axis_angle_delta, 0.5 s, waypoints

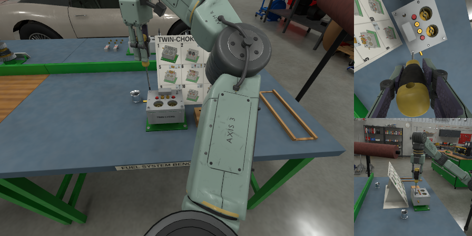R 716 238 1127, 0 0 -100, -99 13 0, 31. Base. Head 13 45. Camera 236 18 1334, 69 15 -70, 22 -98 0

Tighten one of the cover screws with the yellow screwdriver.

position: -0.1 -0.1 0.0; rotation: 0.00 0.00 1.00 66.6; gripper: 2.2
